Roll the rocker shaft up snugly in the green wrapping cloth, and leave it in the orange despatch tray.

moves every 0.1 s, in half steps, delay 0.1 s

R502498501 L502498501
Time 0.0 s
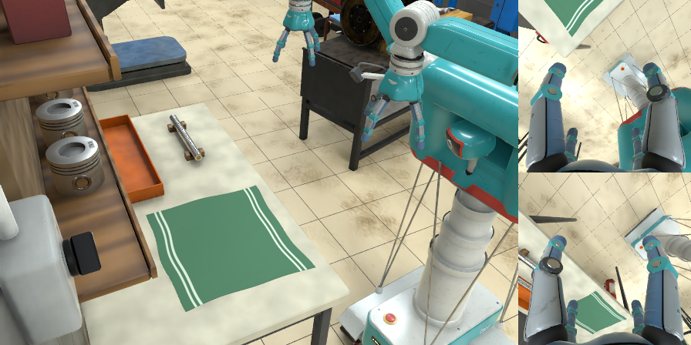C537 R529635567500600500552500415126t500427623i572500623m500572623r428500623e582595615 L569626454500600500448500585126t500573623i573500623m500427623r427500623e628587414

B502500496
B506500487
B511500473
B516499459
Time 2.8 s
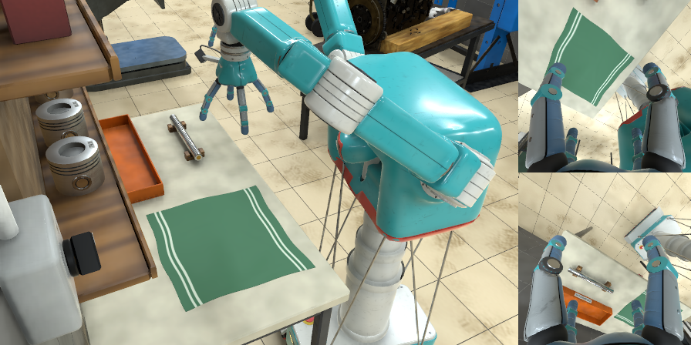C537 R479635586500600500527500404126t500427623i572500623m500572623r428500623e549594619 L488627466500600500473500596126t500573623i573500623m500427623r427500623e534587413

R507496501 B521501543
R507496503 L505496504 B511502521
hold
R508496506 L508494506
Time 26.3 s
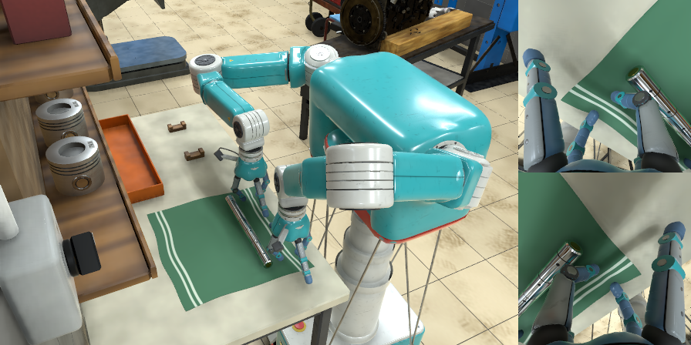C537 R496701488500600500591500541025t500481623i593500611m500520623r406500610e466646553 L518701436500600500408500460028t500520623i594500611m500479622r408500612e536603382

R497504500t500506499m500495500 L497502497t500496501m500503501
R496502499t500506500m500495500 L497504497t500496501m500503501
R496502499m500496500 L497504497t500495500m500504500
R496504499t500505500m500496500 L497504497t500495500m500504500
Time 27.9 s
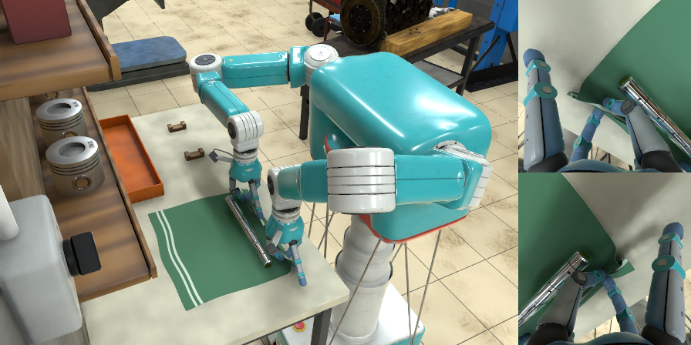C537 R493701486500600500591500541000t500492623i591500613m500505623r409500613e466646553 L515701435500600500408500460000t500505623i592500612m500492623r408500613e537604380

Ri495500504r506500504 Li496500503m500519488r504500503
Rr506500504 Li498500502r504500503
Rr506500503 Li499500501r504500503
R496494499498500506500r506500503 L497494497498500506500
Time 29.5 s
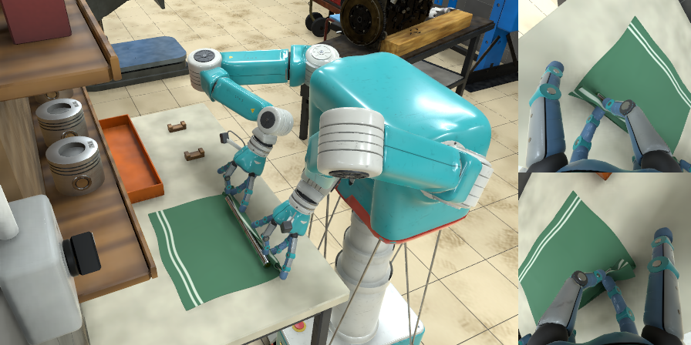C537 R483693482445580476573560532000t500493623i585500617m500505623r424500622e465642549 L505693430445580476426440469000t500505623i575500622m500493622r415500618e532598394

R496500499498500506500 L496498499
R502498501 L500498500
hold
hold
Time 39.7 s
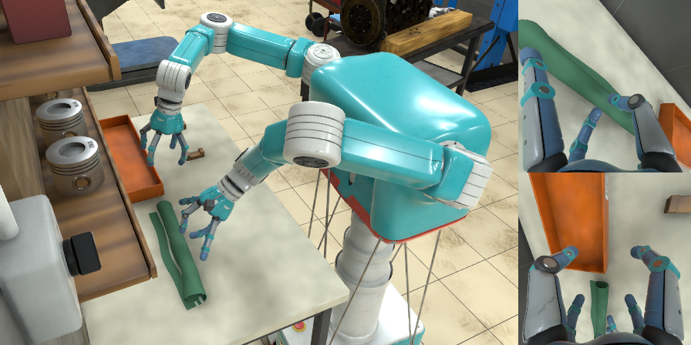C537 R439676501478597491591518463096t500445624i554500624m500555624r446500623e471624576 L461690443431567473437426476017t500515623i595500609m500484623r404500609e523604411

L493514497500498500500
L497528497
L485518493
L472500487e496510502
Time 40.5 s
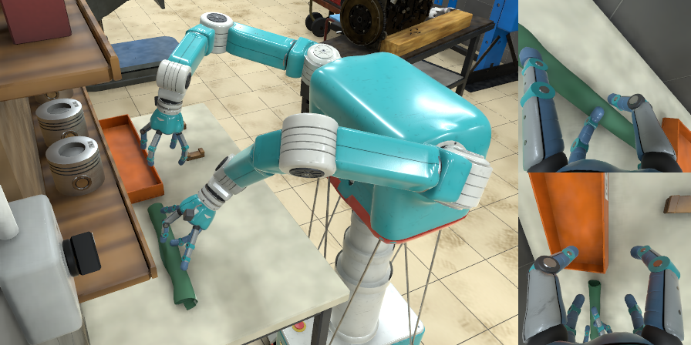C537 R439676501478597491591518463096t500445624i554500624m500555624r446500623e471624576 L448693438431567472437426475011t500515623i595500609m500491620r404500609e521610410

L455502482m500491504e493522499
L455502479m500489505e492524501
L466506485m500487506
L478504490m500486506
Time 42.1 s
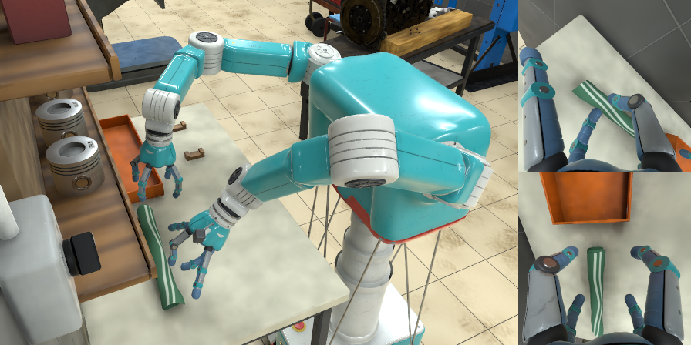C537 R440680467484599494591512461096t500445624i554500624m500555624r446500623e467627540 L465678407435571474434430474017t500515623i595500609m500484623r404500609e541594383

R532512416 L572482437503500493500e572494427
R534514417 L573482438503500493500e579502425
R534514420 L568484442502498494500e579510431
R532512428 L561484447502500494500e578512442
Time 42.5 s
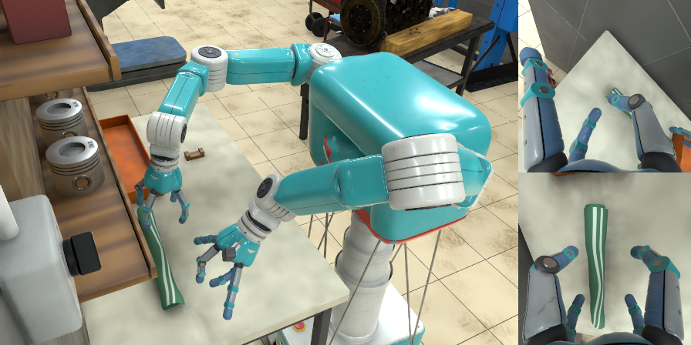C537 R447683448484599494591512461096t500445624i554500624m500555624r446500623e471629522 L480675393438575476430434472017t500515623i595500609m500484623r404500609e558594367

R524508445 L550488458501500496500e563508461
R517504463 L534490474500500497500e541508474
R508502483 L517494488e521506486
R504498495 Le507504495
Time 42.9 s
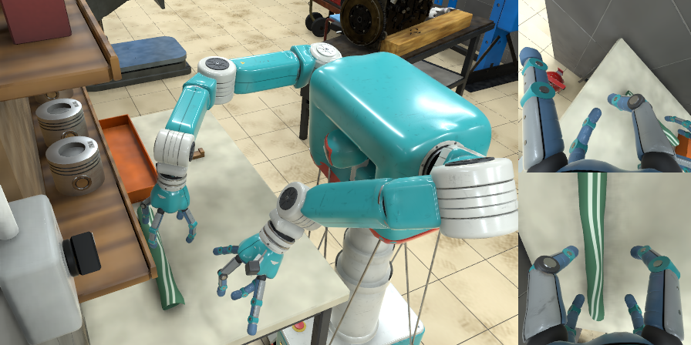C537 R451685439484599494591512461096t500445624i554500624m500555624r446500623e475631513 L488673387440576476429435472017t500515623i595500609m500484623r404500609e568595361

hold
hold
R494514495t500505500i497500500m500497500r504500500
R485532490i496500500m500496500
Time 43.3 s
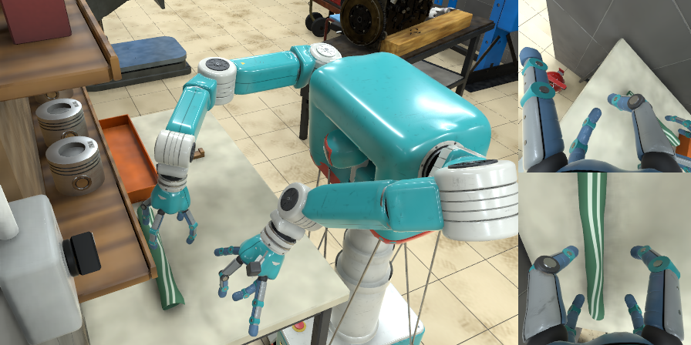C537 R450686439484598494591512461095t500446624i554500624m500554624r446500623e476632512 L488673387440577476429436472017t500515623i595500609m500484623r404500609e569595361

R480544489500502500500r505500500 L500498500
R479546488i496500500m500496500r505500500
R482542488t500501500i496500500m500496500r505500500
R486534491t500502500i496500500m500496500r505500500
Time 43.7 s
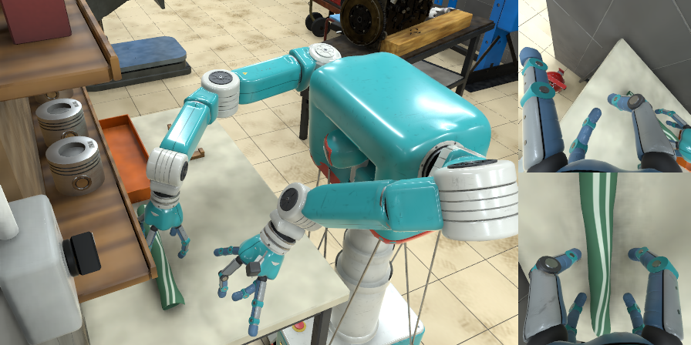C537 R446697436484599494591512460086t500450624i549500623m500550623r452500623e479638507 L488674387440577476429436472017t500515623i595500609m500484623r404500609e569595361

R491516495t500503500i496500500m500496500r505500500
R498504499i496500500m500496500r505500500
Rt500503500i495500500m500495500r505500500
Rt500503500i495500500m500495500r505500500
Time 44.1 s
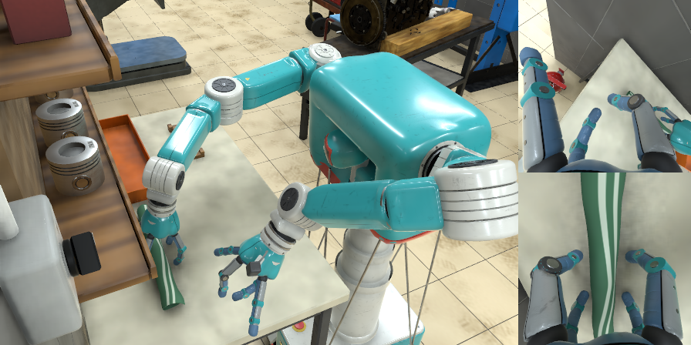C537 R445699435484599494591512460080t500453624i545500623m500547623r458500623e480640505 L488674387440577476429436472017t500515623i595500609m500484623r404500609e569595361

Rt500504500i495500500m500495500r505500500
Rt500505500i495500500m500495500r505500500
Rt500505500i495500500m500495500r505500500
R500500503t500505500i495500500m500495501r505500500
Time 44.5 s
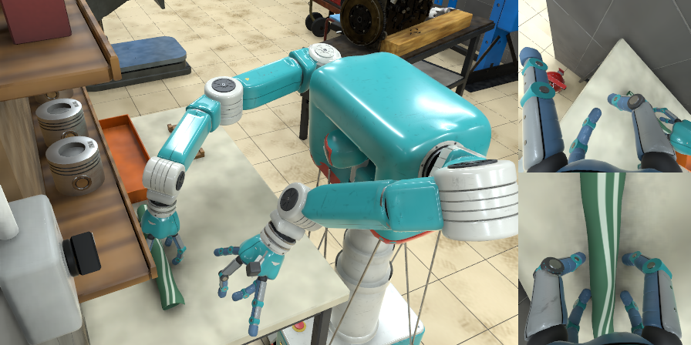C537 R445699435484599494591512460071t500458624i539500624m500542623r463500623e480640505 L488674387440577476429436472017t500515623i595500609m500484623r404500609e569595361

Rt500505500i494500500m500495501r505500500
Rt500506499i494500499m500495500r505500499
R499502502t500506500i494500500m500495500r506500500
Rt500506500i495500500m500495500
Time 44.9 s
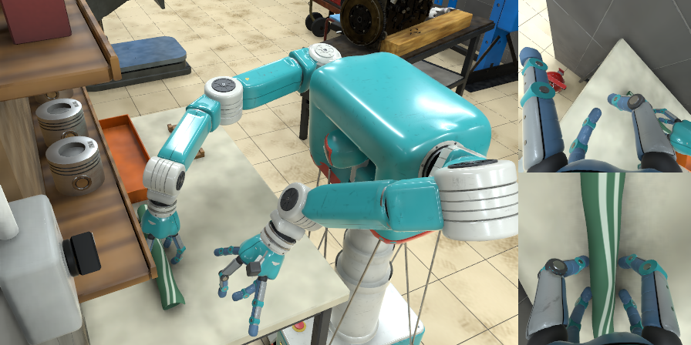C537 R445699435484599494591512460062t500464623i533500623m500539623r467500623e480640505 L488674387440577476429436472017t500515623i595500609m500484623r404500609e569595361

Rt500505500i495500500m500495500r505500500
Rt500506500i495500500m500495500r506500500
Rt500506500i494500500m500495500r506500500
Rt500506499m500495500r507500499
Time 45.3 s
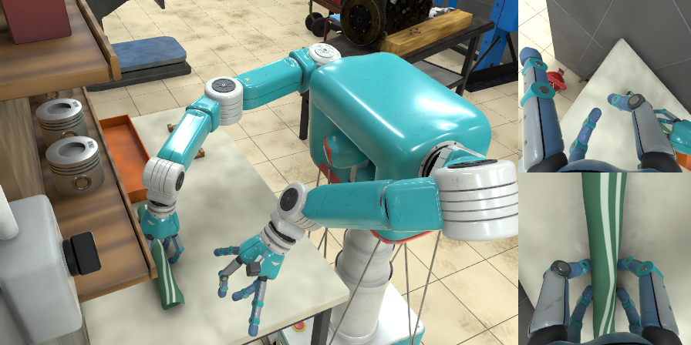C537 R444699435484599494591512460051t500470624i530500624m500535623r470500624e480640505 L488674387440577476429436472017t500515623i595500609m500484623r404500609e569595361

Rt500507499i493500499m500495500r507500499
Rt500502499i498500499m500495500r508500499
R503502500m500495500r503500499
Rm500495500
Rm500494500
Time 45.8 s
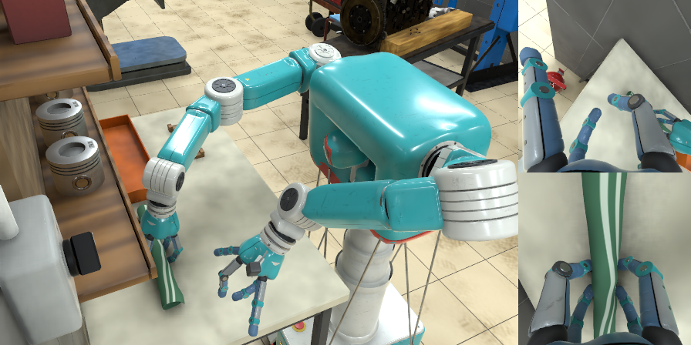C537 R444700435484598494591512460046t500471624i530500624m500530623r472500624e480640505 L488674387440577476429436472017t500515623i595500609m500484623r404500609e569595361

R502502501500500500500t500502500i498500500
Rm500494499
R502502501m500493499
Rt500502499i498500499
Rt500509497i488500496m500488496r513500496
Rt500522490i470500486m500471486r530500485
Rt500532482i458500473m500458472r543500471
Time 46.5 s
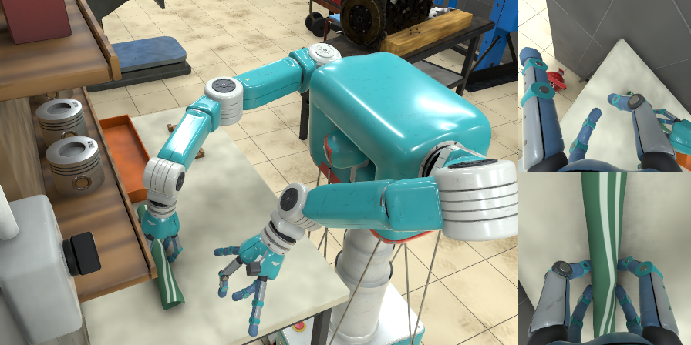C537 R444700435484599494591512460043t500472623i529500623m500528623r472500624e480640505 L488674387440577476429436472017t500515623i595500609m500484623r404500609e569595361

Rt500533480i457500469m500457469r545500467
Ri459500470r544500468
Ri460500472m500460472
hold
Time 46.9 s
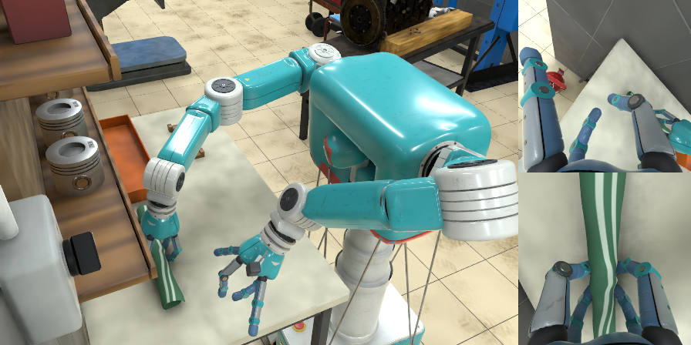C537 R444700435484598494591512460037t500473623i525500621m500524621r473500623e480640505 L488674387440577476429436472017t500515623i595500609m500484623r404500609e569595361

Rm500461473
Ri461500473
hold
hold
R507478503
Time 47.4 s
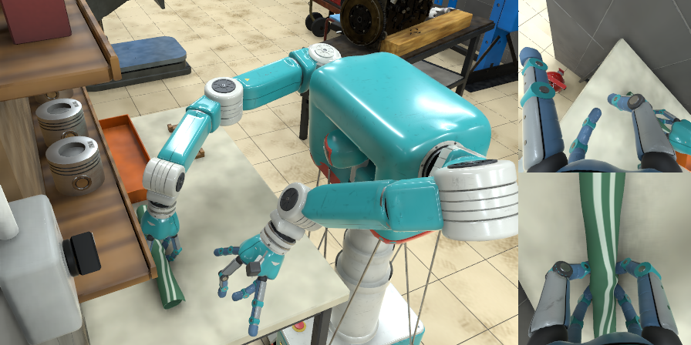C537 R444700435484598494591513460037t500473623i524500621m500524621r474500623e480640505 L488674387440577476429436472017t500515623i595500609m500484623r404500609e569595361

R511456506
R510426510
R510408523m500461472e481446533
R491424549e470454556
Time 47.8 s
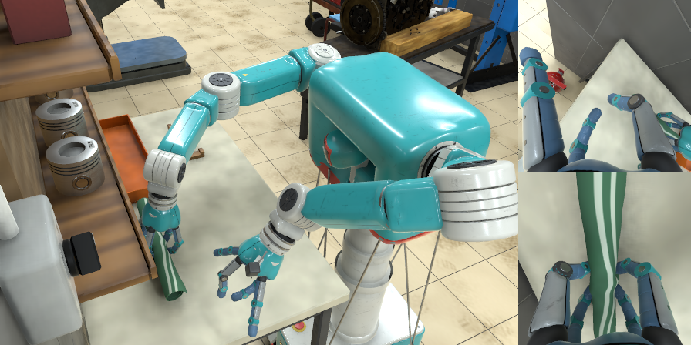C537 R446690437484598494591512460037t500473623i524500621m500524621r474500623e477633510 L488674387440577476429436472017t500515623i595500609m500484623r404500609e569595361

R471456574500498500500e464472576
R458480587e465486582
R455488590
R455492590500498500500
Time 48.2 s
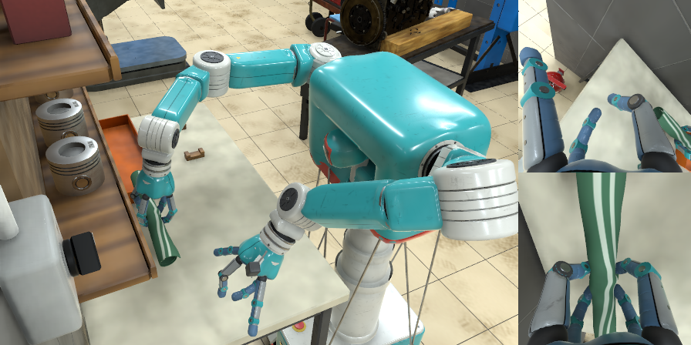C537 R440682451484598493591513461037t500473623i524500621m500524621r474500623e471629523 L488674387440577476429436472017t500515623i595500609m500484623r404500609e568595361

R454492589
R454492589500498500500
R455492587501498498500
R455490587501498498500e496498566
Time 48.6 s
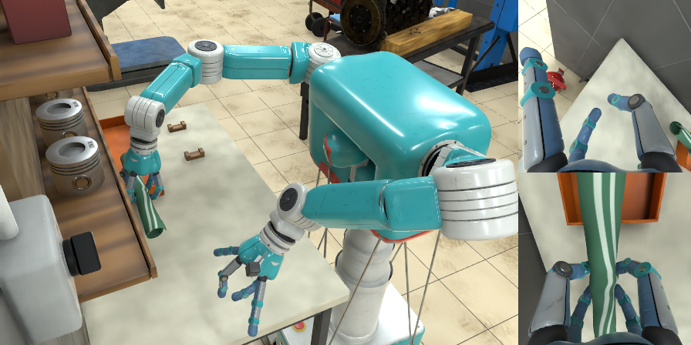C537 R430682470484598493592512462037t500473623i524500621m500524621r474500623e466630541 L488674387440577476429436472017t500515623i595500609m500484623r404500609e568595361

R454490589500498500500e498496566
R455492590502498501500e502494564
R455490590502498501500e505494558
R455492590500498500500e504500552
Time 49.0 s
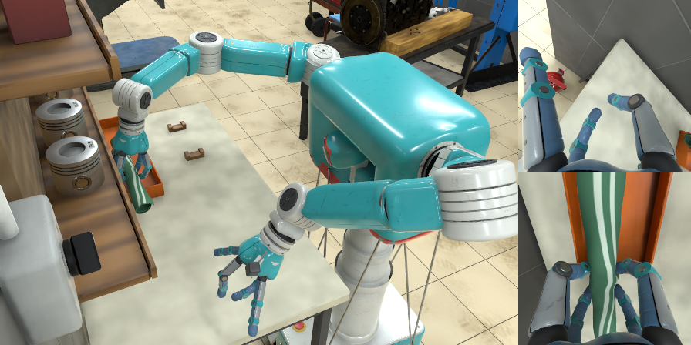C537 R419682489484598493592512464037t500473623i524500621m500524621r474500623e466629555 L488673387440577476429436472017t500515623i595500609m500484623r404500609e569595361

R455492587500498500500e505502545
R454496589e507504542
R457496588500498500500e505502535
R461504587
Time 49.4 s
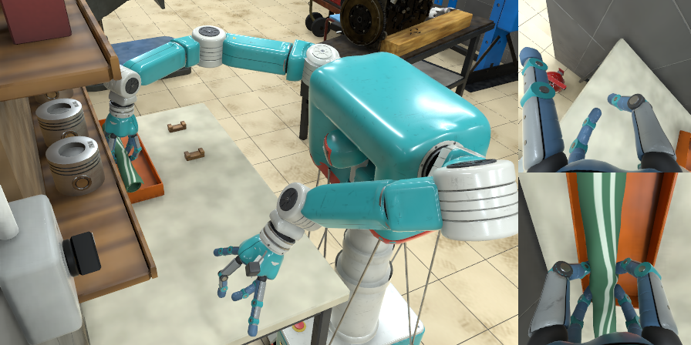C537 R409682509484599493593512465037t500473623i524500621m500524621r474500623e467630565 L488674387440577476429436472017t500515623i595500609m500484623r404500609e569595361

R465508578
R473506558
R483502540
R494498521
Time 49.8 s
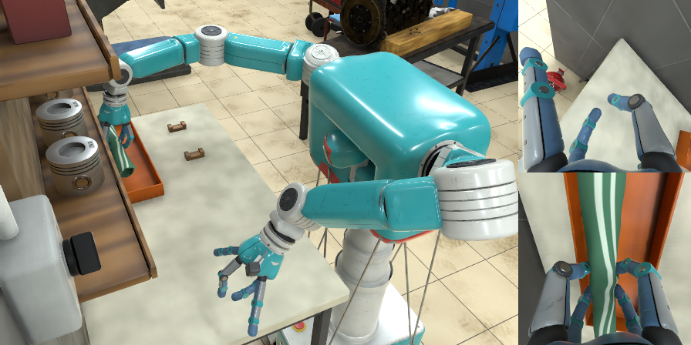C537 R401685526485599492593512465037t500473623i524500621m500524621r474500623e468632571 L488674387440577476429436472017t500515623i595500609m500484623r404500609e569595361

R499494507502500501500
hold
R503492500
hold
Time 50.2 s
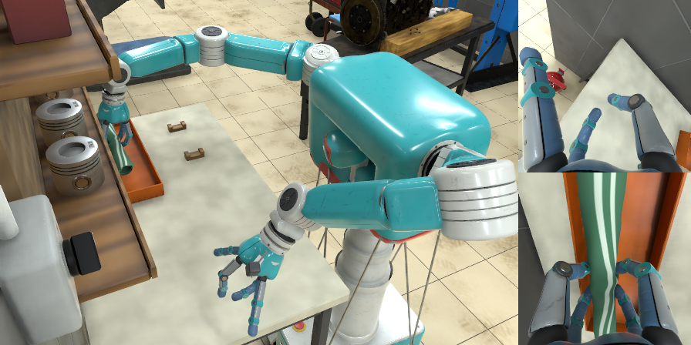C537 R399685528484599493593512466037t500473623i524500621m500524621r474500623e468632572 L488674387440577476429436472017t500515623i595500609m500484623r404500609e569595361

hold
hold
R500512497
R497530497
R498540499
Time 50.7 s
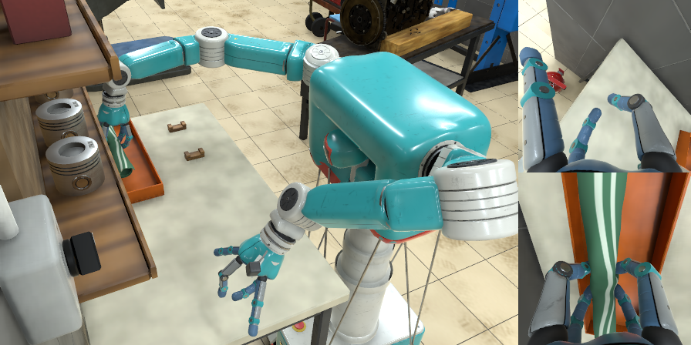C537 R399688528484599493593512465037t500473623i525500621m500524621r474500623e468633571 L488674387440577476429436472017t500515623i595500609m500484623r404500609e569595361

R503536500
R510528503
R518518507
R519510508
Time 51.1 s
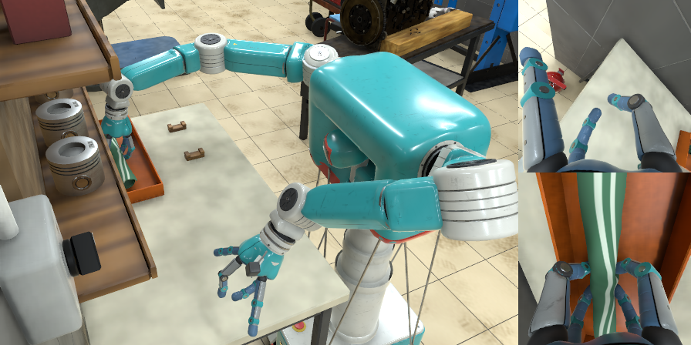C537 R400697528484599493593512466037t500473623i525500621m500524621r474500623e468638573 L488674387440577476429436472017t500515623i595500609m500484623r404500609e569595361

R517504508
R512498504e502494510
R506496502e500494503
Re500498500
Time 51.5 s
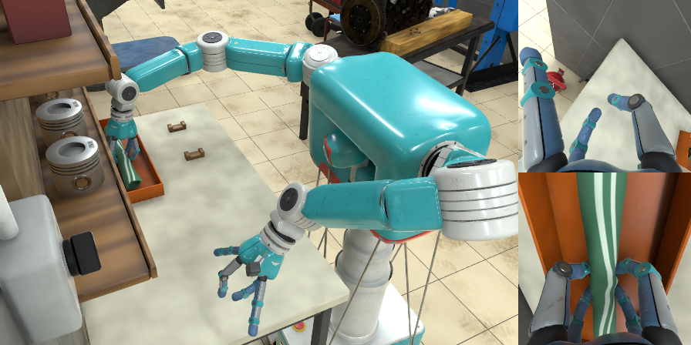C537 R402698529484598493593513465037t500474623i524500621m500524621r474500623e469638575 L488674387440577476429436472017t500515623i595500609m500484623r404500609e569595361

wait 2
R503498500t500531481i462500474m500462473r542500469
R502496501t500521489i473500486m500473485r531500482
R502494501t500499498i499500499m500499499r504500497
R503492500t500485501i516500502m500517502r486500500
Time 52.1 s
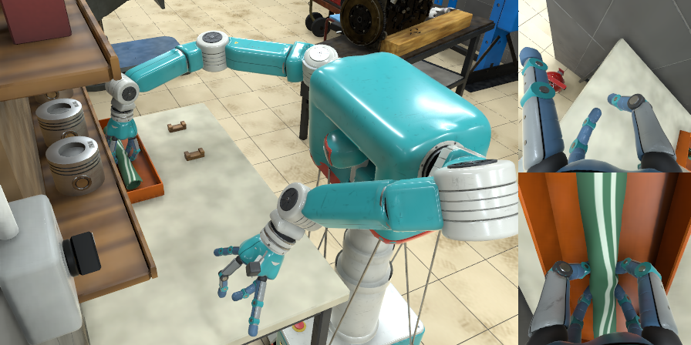C537 R402699529484599493593513465038t500473622i525500621m500524621r473500623e469638575 L488674387440577476429436472017t500515623i595500609m500484623r404500609e569595361

R503490500t500483501i518500502m500519502r483500500
R502488501t500484501i519500501m500519501r483500500
R503478503t500495500i509500500m500509500r492500500
R506462502i502500500m500502500r498500500
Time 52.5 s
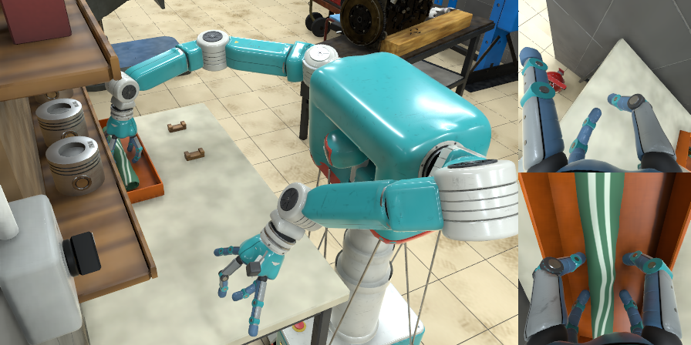C537 R402697529484599493593513466075t500455623i543500623m500543624r457500623e469637575 L488674387440577476429436472017t500515623i595500609m500484623r404500609e569595361

R510446503t500502500i498500500m500498500r501500500
R515436507
R527436514
R542440521
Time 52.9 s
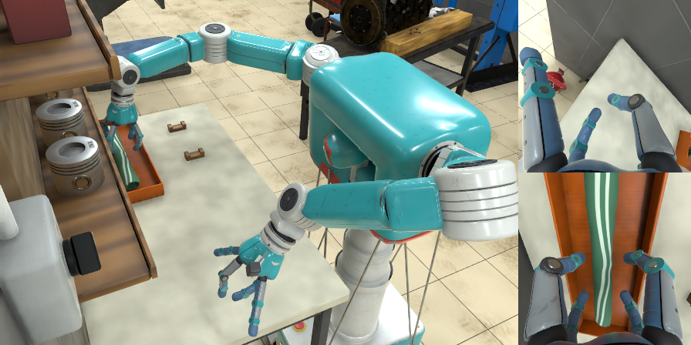C537 R405685530484598493593513466073t500457623i543500623m500543623r457500623e470632578 L488674387440577476429436472017t500515623i595500609m500484623r404500609e569595361

R557446528e530464555
R567450531e536464560
R567454531498500499500e539468557
R561460529e538478551
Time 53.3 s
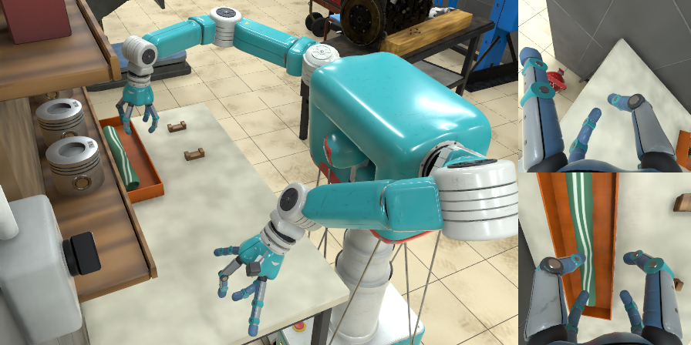C537 R419673537484598493593513466073t500457623i543500623m500543623r457500623e479623592 L488674387440577476429436472017t500515623i595500609m500484623r404500609e569595361

R549470522e529484537
R531480515
R517488508
hold
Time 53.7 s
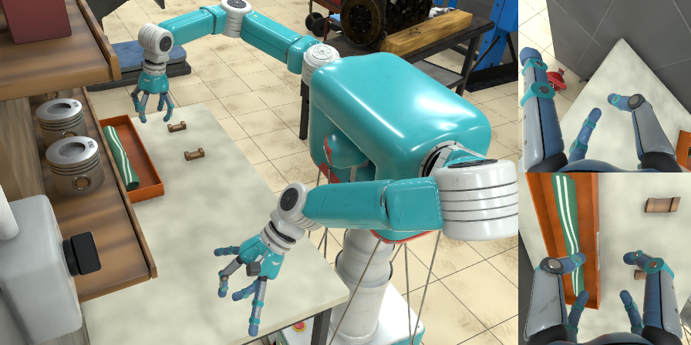C537 R427669541484598493593513466073t500457623i543500623m500543623r457500623e484621598 L488674387440577476429436472017t500515623i595500609m500484623r404500609e569595361

hold
hold
hold
hold
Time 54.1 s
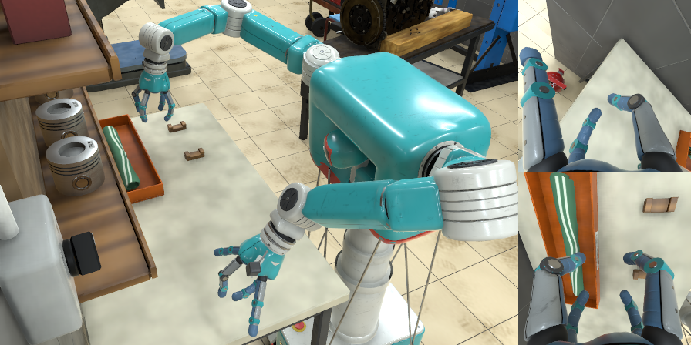C537 R427669541484598493593512466073t500457623i543500623m500543623r457500623e484621598 L488674387440577476429436472017t500515623i595500609m500484623r404500609e569595361

hold
hold
hold
hold
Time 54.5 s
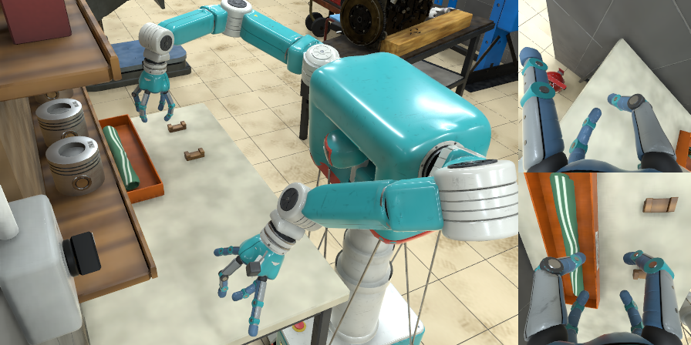C537 R427669541484598493593512466073t500457623i543500623m500543623r457500623e484621598 L488674387440577476429436472017t500515623i595500609m500484623r404500609e569595361

done
